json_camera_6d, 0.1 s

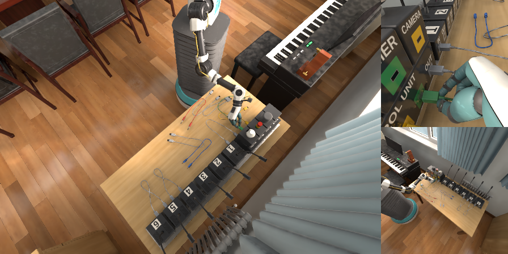R 326 -8 1230, 44 76 48, -78 59 -22, 0, tips 12 40 123, 16 58 125, 7 44 66, -10 42 59, -22 41 53. Base. Camera 1199, 0 -35 -94
{"arm": {"position": [0.326, -0.008, 1.230], "rotation": [0.455, 0.278, -0.846, -0.776, 0.590, -0.224], "gripper": 0.000, "thumb": [0.012, 0.040, 0.123], "index": [0.016, 0.058, 0.125], "middle": [0.007, 0.044, 0.066], "ring": [-0.010, 0.042, 0.059], "little": [-0.022, 0.041, 0.053]}, "base": [0.000, 0.000, 0.000]}

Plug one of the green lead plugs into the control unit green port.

{"arm": {"position": [0.337, -0.004, 1.225], "rotation": [0.376, 0.322, -0.869, -0.849, 0.496, -0.183], "gripper": 0.000, "thumb": [0.016, 0.045, 0.121], "index": [0.017, 0.051, 0.122], "middle": [0.007, 0.045, 0.065], "ring": [-0.010, 0.043, 0.057], "little": [-0.022, 0.041, 0.052]}, "base": [0.000, 0.000, 0.000]}
